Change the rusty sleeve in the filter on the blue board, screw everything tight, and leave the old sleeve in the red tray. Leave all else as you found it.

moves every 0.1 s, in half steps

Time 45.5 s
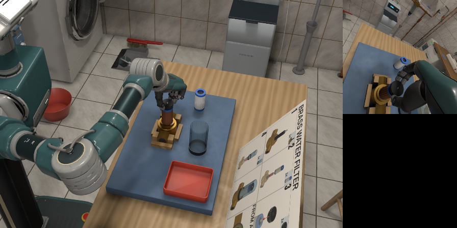C544 R505725489500600499563500577033t515523624i524571626m506570626r490543556l478542551e456683396

R497498503501522502500t500498500i500502500m500502500
R497498503501560502500t500497500i500502500m500503500
R497500503500588500500t500493500i500507499m500508499r500500503l500499503e497438532
R497500505500602500500i500505499r500499504
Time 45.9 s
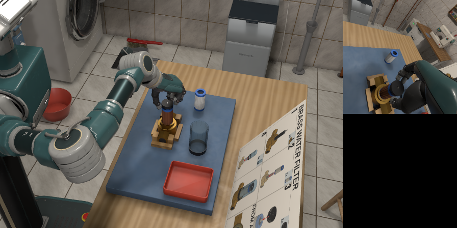C544 R504725489499600500591501542043t515518624i524576625m506576625r490542558l478541552e456676399

R499500504498608501500t500496500m500504500r500497504l501498506
R501500504498612501500r500498505
R501500502498612499500r500499505l500500503
R499500502498612499500l500500502
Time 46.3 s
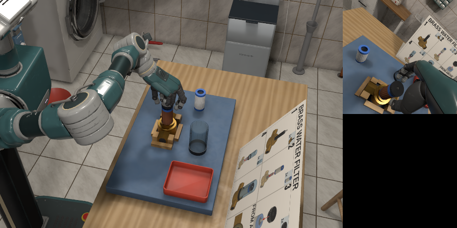C544 R505725489500600501594500465047t515516624i524578625m506578625r490540564l478540557e459666416

R499500502498612501500l500500502e517478606
R499502502499612502500m501500500r500500502e510480605
R496500501498612501500
R497498503498612501500e527538577
